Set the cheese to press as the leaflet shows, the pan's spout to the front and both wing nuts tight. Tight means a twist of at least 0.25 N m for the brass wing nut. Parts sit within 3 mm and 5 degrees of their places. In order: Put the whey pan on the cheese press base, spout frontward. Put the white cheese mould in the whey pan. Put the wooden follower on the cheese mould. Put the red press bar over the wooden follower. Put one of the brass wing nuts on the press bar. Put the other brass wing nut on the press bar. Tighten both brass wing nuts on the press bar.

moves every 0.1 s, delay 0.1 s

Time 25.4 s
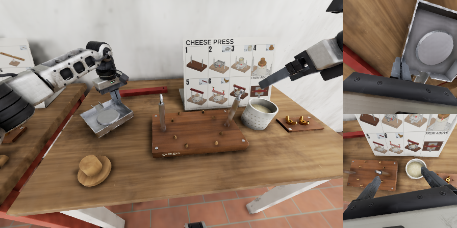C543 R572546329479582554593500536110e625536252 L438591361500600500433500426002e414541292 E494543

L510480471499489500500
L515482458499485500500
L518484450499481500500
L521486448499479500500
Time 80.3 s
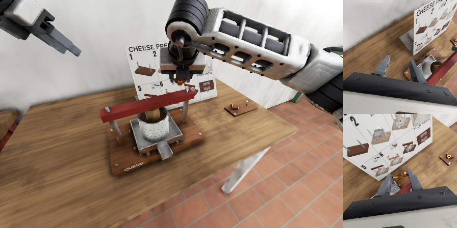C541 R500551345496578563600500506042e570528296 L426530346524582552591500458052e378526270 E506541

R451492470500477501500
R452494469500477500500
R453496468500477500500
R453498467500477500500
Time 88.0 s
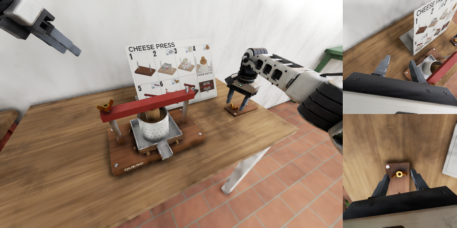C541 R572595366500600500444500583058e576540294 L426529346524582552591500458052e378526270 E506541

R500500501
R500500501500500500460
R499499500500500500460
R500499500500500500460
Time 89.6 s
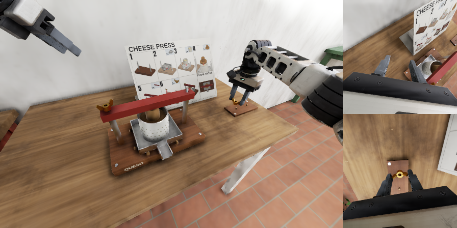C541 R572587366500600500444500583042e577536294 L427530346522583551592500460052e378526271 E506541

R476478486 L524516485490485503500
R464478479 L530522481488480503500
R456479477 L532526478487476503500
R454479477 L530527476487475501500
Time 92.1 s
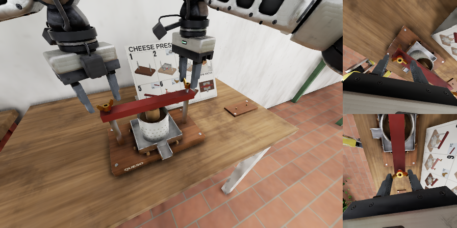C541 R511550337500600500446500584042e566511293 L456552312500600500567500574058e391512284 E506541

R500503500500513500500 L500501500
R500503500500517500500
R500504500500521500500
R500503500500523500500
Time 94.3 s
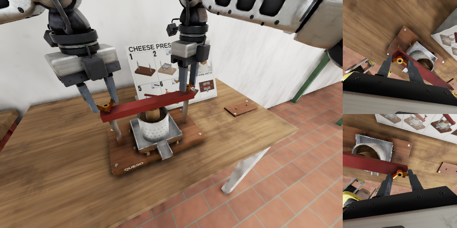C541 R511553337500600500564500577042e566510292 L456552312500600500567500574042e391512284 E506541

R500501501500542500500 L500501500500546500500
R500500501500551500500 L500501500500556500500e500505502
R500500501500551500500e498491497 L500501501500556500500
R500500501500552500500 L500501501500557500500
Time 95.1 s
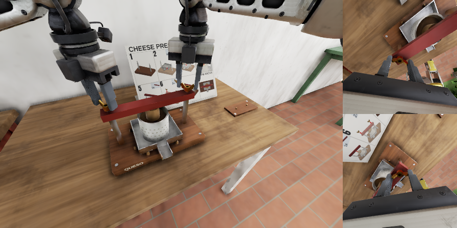C541 R511553337500600500589500455042e565504291 L456552313500600499581500441042e392518287 E506541

R501501501500552500500 L500500501501557500500
R501501501500551500500 L500500501501557500500
R501501501500548500500 L500500501501557500500e500498499
R501501501500531500500 L500500500501557500500
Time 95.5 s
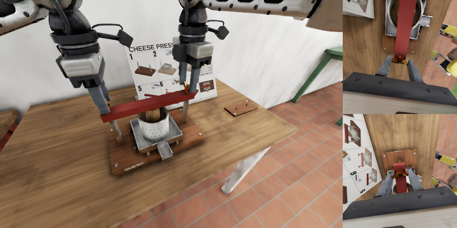C541 R511553337500600500535500406042e565502289 L456553313500600499511500401042e392519287 E506541

L500500500501556500500
L500500500501556500500e500502500
R501501501500500499500 L500500500501557500500e499495497
L500500500501557500500
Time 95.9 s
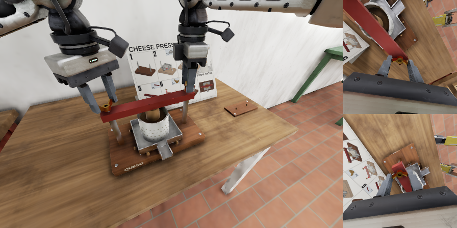C541 R510553337499600500517500401042e564501289 L456552313500600500434500424042e392518287 E506541

L500500500501557500500
L500500500500557500500e499499499
L500500500500553500500e498495497
L500500500500533500500
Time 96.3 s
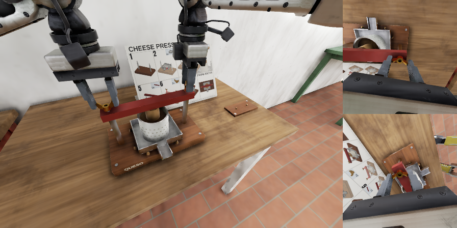C541 R510553337500600500517500401042e564501289 L456553313500600500400500497042e392518287 E506541

L500500500500513500500
hold
hold
R501501501500500500515 L500500500500500500515
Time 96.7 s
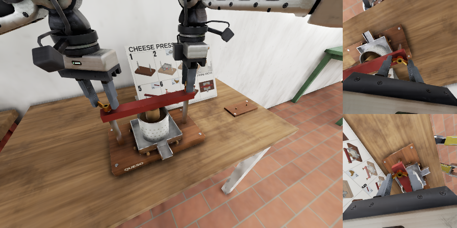C541 R510553337500600500517500401042e564501289 L456553313500600500402500517042e392519287 E506541

hold
hold
hold
R500500500500495500500 L500500500500496500500
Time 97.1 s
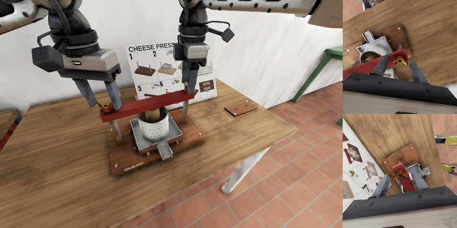C541 R511553338500600500516500401057e564501289 L456553313500600500402500518057e392519287 E506541

R500500500500475500500 L500500500500475499500
R500500500500453500500 L500500500500453499500
R500500499500442500500 L500500500500442500500e500492497
R500499500500440500500 L500500500500440500500
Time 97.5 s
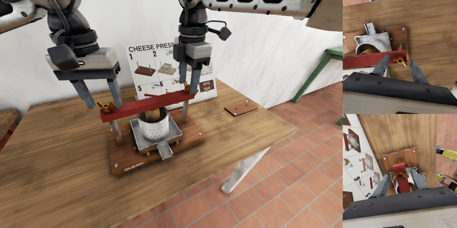C541 R511553338500600500559500419057e565504290 L456553313500600500404500472057e391517286 E506541

R500500500500440500500 L500500500500440500500
R500500500500440500500 L500500500500440499500e499492496
R500500500500440500500 L500500500500439499500
R500500500500439500500 L500500500500439500500
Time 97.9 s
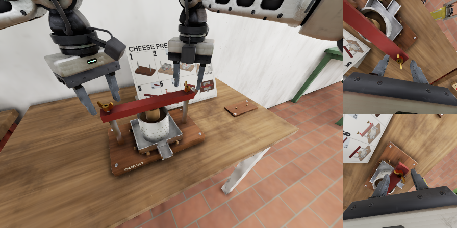C541 R511553337500600500600500493057e566507292 L456553313500600501460500408057e391514284 E506541

R500500500500439500500 L500500500499440500500
R500500500500440500500 L500500500500440499500e500492496
R500500500500440500500 L500500500500440500500
R500501500500440500500 L500500500500440500500
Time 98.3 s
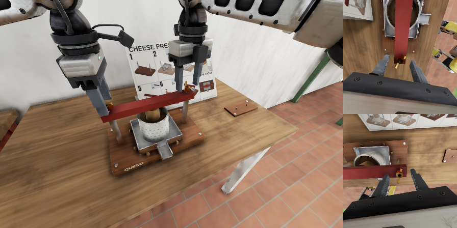C541 R511553337500600500568500573057e566510293 L456553313500600500546500411057e391511283 E506541

R500500500500440501500e501503500 L500500500500440500500e500492496
R500500500500443501500 L500500500500443500500
R500499500500461500500 L500499500500461500500
R500500500500482500460 L500500500500481500460
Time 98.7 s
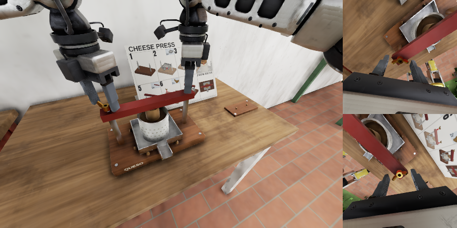C541 R511553337500600500492500600057e566511293 L456552313500600500597500474057e392508282 E506541

R500501500500494500460 L500500500500494500460
R501500500500499500460 L500500500500499500460
R500500501500500500490 L500500500500500500490
R500500501501504500490 L500500500500505500490
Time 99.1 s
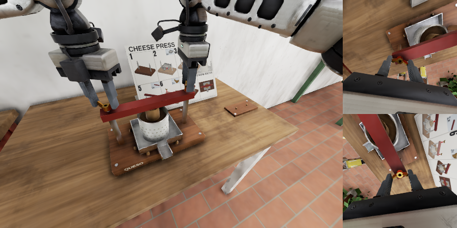C541 R511553337500600499483501598042e566512293 L456553313500600500599500483042e392508282 E506541

R500501501501525500490 L500500500500525500490
R500501501500548500500 L500500500500547500500e499504502
R500501501500559500500 L500500500500559500500
R500501501500562500500 L500500500500562500500
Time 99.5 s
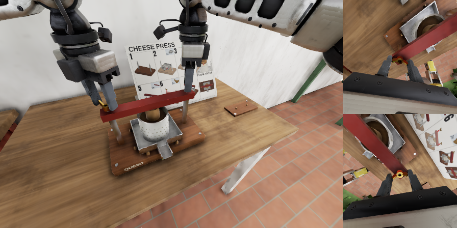C541 R511553337500600500528500596042e566511293 L456553313500600500581500441042e391510283 E506541

R500501501500562499500 L500500500500562500500e500507503
R500501501500562499500 L500500500500561500500
R500501501500562500500 L500500500500561500500
R500501501501562500500 L500500500500561500500e500505502
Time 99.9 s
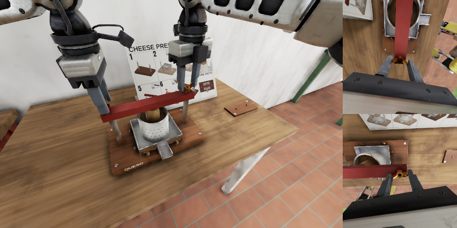C541 R511553337500600499593500538042e566508292 L456553313500600500504500400042e391514284 E506541

R500501501500562499500 L500500500500561500500
R501501501500562500500e498490496 L500500501501562500500
R501501501500562499500 L500500501501562500500
R501501501500562499500 L500500501500561500500
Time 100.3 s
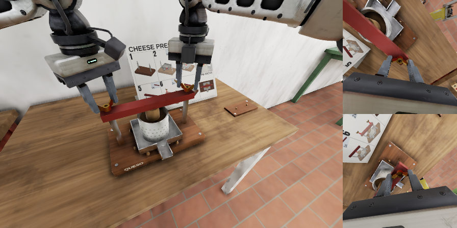C541 R511553337499600500587500451042e565504290 L456553313500600500424500435042e391516286 E506541

R501501501500561499500 L500500501500561500500e500505502
R501501501500557499500 L500500501501557500500
R501501501500537499500 L500500501501537500500
hold
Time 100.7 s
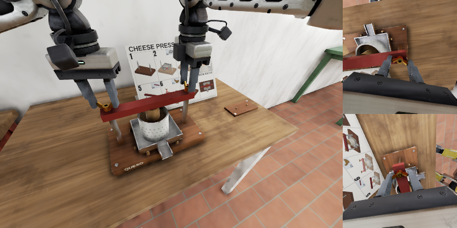C541 R511553337499600500523500403042e565501289 L456553313500600500401500512042e392519287 E506541

L500500501500502500500
hold
R501501501500501500515 L500500501500500500515
hold
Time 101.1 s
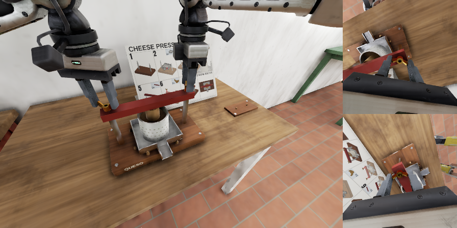C541 R511553337499600500517500401048e565501289 L456553313500600500402500518048e392519287 E506541

hold
hold
R499499499500495499500 L500500499500496500500
R499499500500475500500 L500500499500475500500
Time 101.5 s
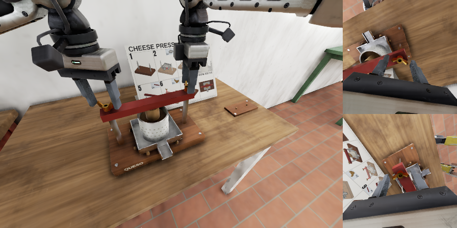C541 R511553337500600500519500402057e564501289 L456553313500600500401500516057e392519286 E506541

R500500500500453500500 L500500500500453500500e499493497
R501501500500442500500 L500500500500442500500
R500500500500440500500 L500500500500440500500
R500500500500440500500 L500500500500440499500
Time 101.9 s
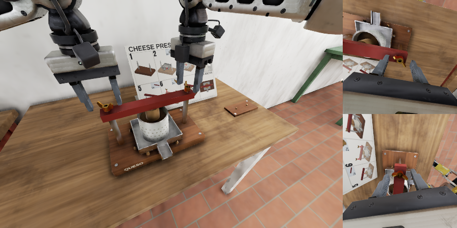C541 R511553338500600500582500442057e565505291 L456553313500600500418500443057e391516285 E506541

R500500500500440500500 L500500500500440499500e499492496
R500500500500440500500 L500500500500439500500
R500500500500439500500 L500500500500439500500
R500500500500439500500 L500500500500440499500e501493497
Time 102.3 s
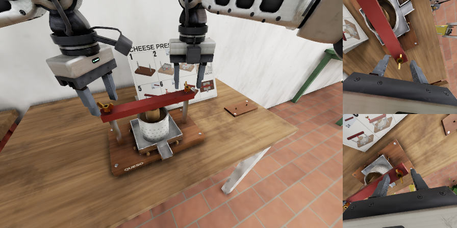C541 R511553337500600500596500527057e566508292 L456553313499600500493500400057e391514284 E506541

R500500500500440500500 L500500500500440499500
R500500500500440500500 L500499500500440500500
R500500500500440500500 L500500500500440500500e501492497
R500500500500440500500 L500500500500439500500
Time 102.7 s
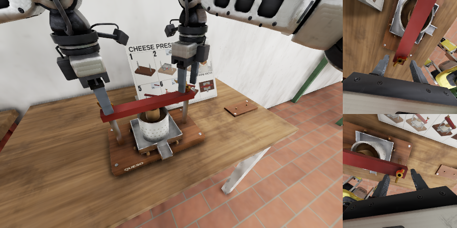C541 R511553337500600500541500591057e566511293 L456553313500600500572500431057e391510283 E506541

R500500500500443501500 L500500500500443500500
R500501500500461501500 L500500500500462499500
R500501500500482500460 L500500500500482499460
R500499500500494500460 L500500500500494500460
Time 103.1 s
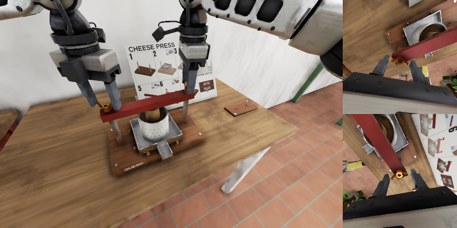C541 R511553337500600500484500599044e566513293 L456553313500600500598500482045e391509282 E506541

R500499501500499500460 L500500500500498500460
R500499501500500500490 L500500500500500500490
R500499501500504500490 L500500500500504501490
R500499501500525500490 L500500500500525501490e501499501
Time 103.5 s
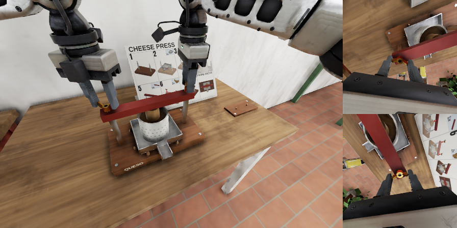C541 R511553337500600500484500599042e566513294 L456553313500600500598500481042e391509282 E506541

R500499501500548500500 L500500500500548500500
R500499501500560500500e499491497 L500500500500559501500
R500499501500563500500 L500500500500561501500
R500499501500563500500 L500500500500562500500e500506503
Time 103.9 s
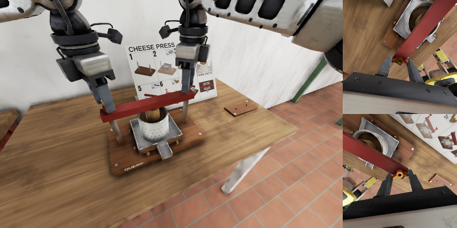C541 R511553337500600500557500582042e566510293 L456553313500600500557500418042e391511283 E506541

R500499501500563500500 L500500500501562500500
R500499501500563500500 L500500500501561500500
R500499501500563500500 L500500500501561500500e500506502
R500499502500563500500 L500500500501561500500
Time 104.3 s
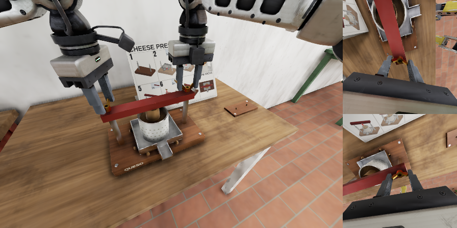C541 R511553337500600500600500506042e566507292 L456553312500600500471500404042e391514285 E506541

R500499502500563500500 L500500501501562500500
R501499502500562499500 L500500501501562500500e500505502
R501499502500562499500 L500500501501561500500
R501500501500563499500 L500500501501561500500
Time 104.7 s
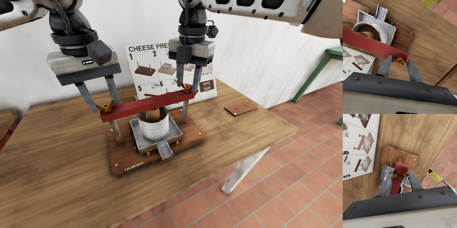C541 R511553337499600500567500426042e565505291 L456553313500600500407500463042e392517286 E506541

R501500501500559499500e497488495 L500500501501557500500
R501499501500538499500 L500500501500537500500
R501499501500515499500
hold
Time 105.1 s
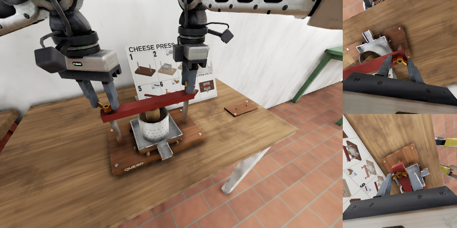C541 R511554337500600500518500402042e565502289 L456553312500600500401500517042e392519287 E506541

hold
R501499501500501500515 L500500501500500500515
hold
hold
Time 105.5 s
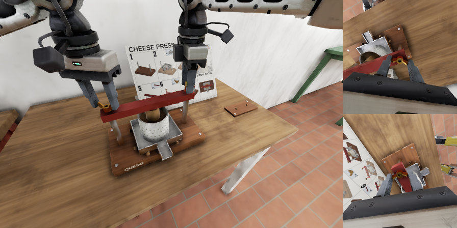C541 R511553338499600500518500402057e565502289 L456553313500600500402500518057e392519287 E506541

hold
R500501500500496499500 L500500499500495500500
R500501500500476500500 L500500499500475499500
R500500500500454500500 L500500500500453499500e499493496
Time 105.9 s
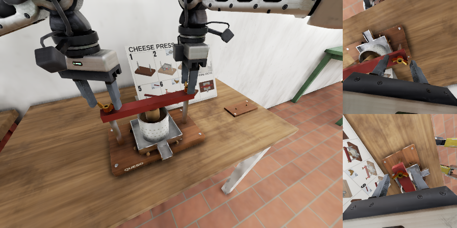C541 R511553338500600500531500405057e565502290 L456553312500600500400500503057e392519286 E506541

R500500500500442500500 L500500500500442500500
R500500500500440500500 L500500500500440500500
R500500500500440500500 L500500500500440500500
R500500500500440500500 L500500500500440500500e500492497
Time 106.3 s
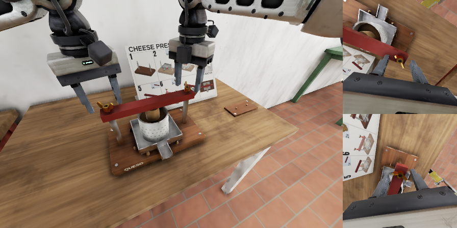C541 R511553338500600500592500461057e565506291 L456553313500600500433500426057e391516285 E506541

R500500500500439500500 L500500500500440500500
R501500500500439500500 L500500500500440500500
R500500500500440500500 L500500500500439499500e500493496
R500500500500440500500 L500500500500439499500
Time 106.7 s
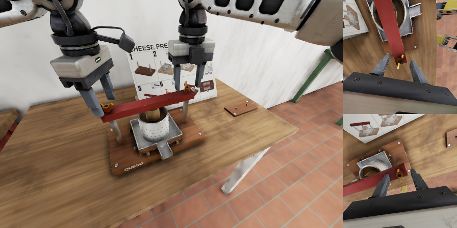C541 R511553337500600500588500547057e566509292 L456553313500600500515500401057e391513284 E506541

R500500500500440500500 L500500500500440500500
R500500500500440500500 L500500500500440500500e500492497
R500500500500439500500 L500500500500440500500
R500500500500443501500 L500500500500443500500
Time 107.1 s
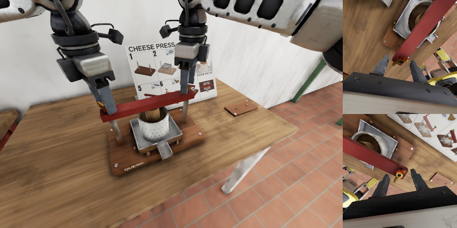C541 R511553337500600500519500598057e566512293 L456553313500600500586500448057e391510283 E506541

R500501500500461501500 L500500500500461500500
R501500500500482500460 L500499500500482500460
R500499499500494500460 L500500500500494500460
R499499500500499500460 L500500500500499500460
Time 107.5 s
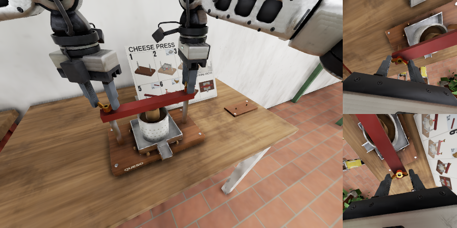C541 R511553337500600500483500598042e566513294 L456553313500600500599500483042e391509282 E506541

R499500500500500500490 L500500500500500500490
R499500500500504500490 L500500500500504500490
R499500500500525500490 L500500500500525500490e500500500
R499500500500548500500 L500500500500548500500
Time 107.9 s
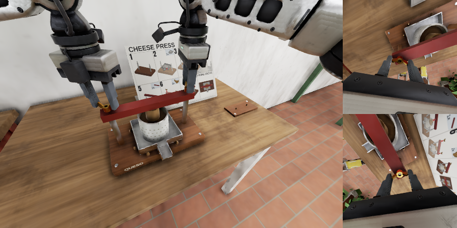C541 R511553337500600500496500600042e566513293 L456553313500600500595500469042e391509282 E506541

R499500501500560500500e499491497 L500501500500559500500
R499500501500562500500 L500501500500561500500
R499500501500562500500 L500501500500561500500
R499500501500562500500 L500501500500561500500e500505502
